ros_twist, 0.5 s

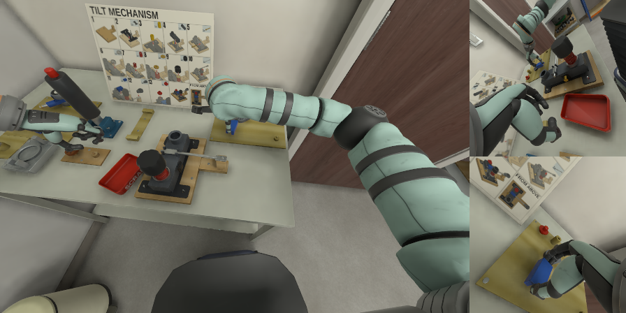R 596 -48 42, -1 0 -100, 93 -38 -1, 47, tips 13 10 104, 20 70 106, 6 70 106. L 481 319 111, 0 0 -100, -39 92 0, 10, tips 14 -23 90, 15 -56 91, 5 -36 62. Base. Head -6 42. Camera 217 -7 440, 52 -8 -85, -10 -99 3

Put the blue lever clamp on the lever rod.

right_twist: {linear: {x: -0.044, y: 0.071, z: 0.061}, angular: {x: 0.01, y: 0.00, z: 0.72}}
right_gripper: {position: 0.033}
right_thumb: {thumb_x: 0.000, thumb_y: 0.000, thumb_z: 0.000}
right_index: {index_x: 0.000, index_y: 0.000, index_z: 0.000}
right_middle: {middle_x: 0.000, middle_y: 0.000, middle_z: 0.000}
left_twist: {linear: {x: 0.000, y: 0.000, z: 0.000}, angular: {x: 0.00, y: 0.00, z: 0.00}}
left_gripper: {position: 0.010}
left_thumb: {thumb_x: 0.000, thumb_y: 0.000, thumb_z: 0.000}
left_index: {index_x: 0.000, index_y: 0.000, index_z: 0.000}
left_middle: {middle_x: 0.000, middle_y: 0.000, middle_z: 0.000}
cmd_vel: {linear: {x: 0.000, y: 0.000}, angular: {z: 0.000}}
head: {pan: 0.00, tilt: 0.00}
